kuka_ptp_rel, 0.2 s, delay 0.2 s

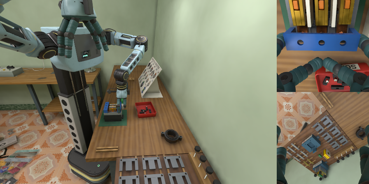R joints 135 61 -99 100 -62 115 144, 400 -299 507, 0 0 -100, 18 98 0, 112, tips 19 -66 131, 19 66 131, -19 66 132, -19 -66 131. L joints 87 11 -118 104 -101 63 -144, 342 -12 91, 0 -2 -100, -48 87 -1, 86, tips 18 49 130, 19 -53 130, -19 -7 123, -19 7 123. Torso joints 791. Base. Camera 721 -604 582, -36 80 -48, 91 42 3

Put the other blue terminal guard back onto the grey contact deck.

R: PTP_REL {A1 0.00, A2 -0.07, A3 0.00, A4 -0.02, A5 0.02, A6 -0.01, A7 0.04}
L: PTP_REL {A1 -0.01, A2 0.17, A3 -0.10, A4 0.14, A5 -0.12, A6 -0.09, A7 0.02}
L: GRIP(111.7)
L: SET_thumb({thumb_x 0.0, thumb_y 12.8, thumb_z 0.1})
L: SET_index({index_x 0.0, index_y -8.2, index_z 0.0})
L: SET_middle({middle_x 0.0, middle_y -35.6, middle_z 5.3})
L: SET_ring({ring_x 0.0, ring_y 35.6, ring_z 5.3})
